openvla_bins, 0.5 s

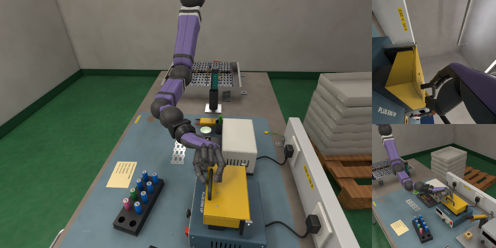R 66 146 578, 7 94 -33, 79 -25 -56, 29, tips 15 26 122, 23 69 123, 6 69 122, -9 31 78, -18 32 71. Base. Camera 643, -5 -81 -59

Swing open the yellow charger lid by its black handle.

128 128 128 128 128 128 48 128 133 128 128 125 128 128 122 128 128 128 128 128 128 128 128 128 128
